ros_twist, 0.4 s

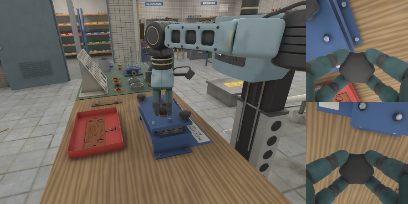R 360 -177 1039, 0 -1 -100, 98 20 0, 17, tips 20 -17 129, 19 17 130, -19 17 130, -19 -18 130. L 451 164 1040, -1 1 -100, 34 94 0, 18, tips 19 17 129, 19 -17 129, -19 -18 129, -19 18 129. Base. Camera 600 641 1291, -22 -89 -41, -97 25 -3

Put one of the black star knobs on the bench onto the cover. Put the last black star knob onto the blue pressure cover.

right_twist: {linear: {x: -0.007, y: 0.130, z: 0.002}, angular: {x: 0.02, y: 0.01, z: 1.59}}
right_gripper: {position: 0.003}
right_thumb: {thumb_x: -0.001, thumb_y: -0.003, thumb_z: 0.003}
right_index: {index_x: 0.003, index_y: 0.000, index_z: 0.001}
right_middle: {middle_x: 0.003, middle_y: 0.001, middle_z: 0.001}
right_ring: {ring_x: 0.003, ring_y: 0.001, ring_z: -0.001}
left_twist: {linear: {x: 0.035, y: -0.075, z: -0.001}, angular: {x: 0.00, y: -0.01, z: 0.82}}
left_gripper: {position: 0.003}
left_thumb: {thumb_x: 0.000, thumb_y: 0.000, thumb_z: 0.000}
left_index: {index_x: 0.000, index_y: 0.000, index_z: 0.000}
left_middle: {middle_x: 0.000, middle_y: 0.000, middle_z: 0.000}
left_ring: {ring_x: 0.000, ring_y: 0.000, ring_z: 0.000}
cmd_vel: {linear: {x: 0.000, y: 0.000}, angular: {z: 0.000}}
